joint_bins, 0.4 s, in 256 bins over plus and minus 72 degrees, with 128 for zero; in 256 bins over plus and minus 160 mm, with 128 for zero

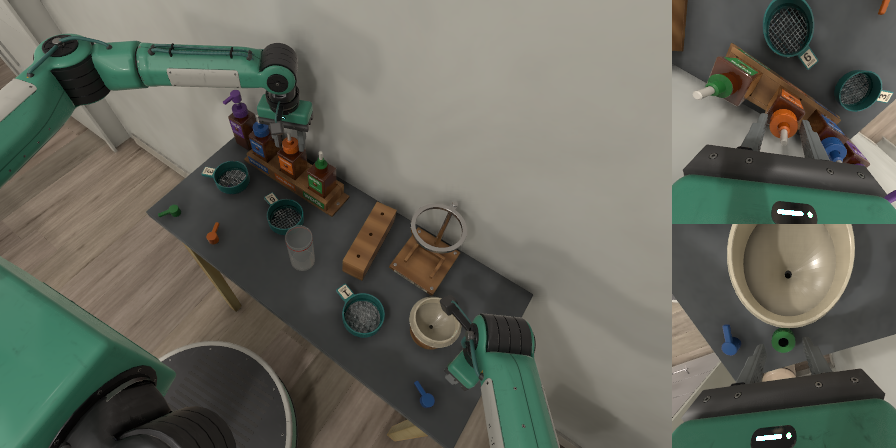R joints 110 92 -127 113 -98 74 -50, 418 -534 826, 0 0 -100, 95 -30 0, 54. L joints 90 14 -93 74 90 -87 76, 671 13 920, 1 0 -100, -27 96 0, 48. Torso joints 590. Base. Camera 175 -392 1617, 44 25 -86, 49 -87 0

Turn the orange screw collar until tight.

127 127 127 128 128 126 128 126 126 128 130 128 126 127 218 111 133 128 128 128
